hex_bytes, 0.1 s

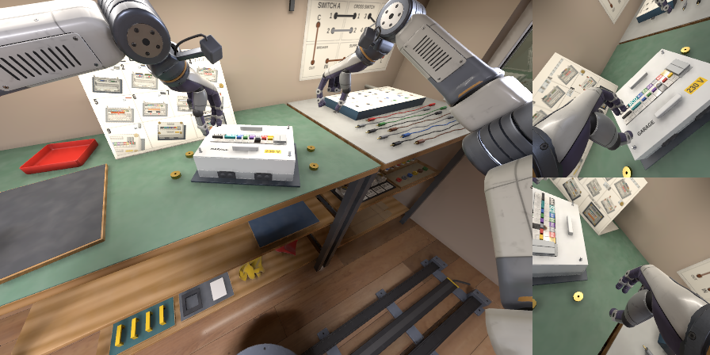R 199 193 568, 0 100 0, -71 0 71, 39, tips 15 20 125, 24 73 126, 6 74 126, -10 40 66, -22 39 60. L -142 198 428, 0 100 1, -24 1 -97, 39, tips 15 -20 125, 24 -74 126, 6 -74 125, -10 -40 66, -21 -39 59. Base. Head -2 41. Camera 336, 0 66 75, 100 0 0

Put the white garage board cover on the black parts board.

80080080080080080098D8008008008008008008008008008008008008008008008DF7728068037FD77F988800800800800800800800800800800800800800800800800800800800800
